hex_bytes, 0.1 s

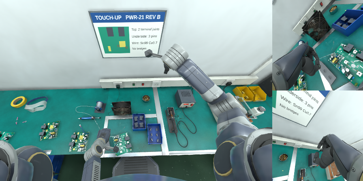R 172 412 443, 6 99 16, 38 -17 91, 7, tips 17 31 106, 18 62 108, 7 44 74, -10 40 66, -21 39 59. L -196 807 170, -5 100 4, -6 4 -100, 0, tips 17 -42 107, 19 -51 108, 6 -44 65, -10 -42 57, -21 -41 52. Base. Head -2 54. Camera 900, 0 81 58, 100 0 0

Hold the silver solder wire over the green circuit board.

800800800800800800EEC8008008008008008008008008008008008008008008007FC7E77FC800800800FFF8008008008008008008008008008008008008008008007F07FE800800800
